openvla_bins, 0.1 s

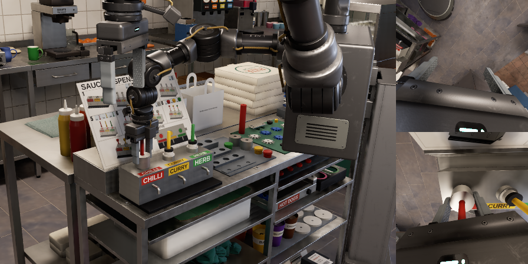R -180 81 1526, -4 94 35, 57 -27 78, 51. L -131 -78 849, -3 94 34, -30 32 -90, 110. Base. Camera 746, 3 -94 -34

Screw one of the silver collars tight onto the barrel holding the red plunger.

128 128 128 127 168 143 105 128 128 128 128 128 128 255 128 128 128
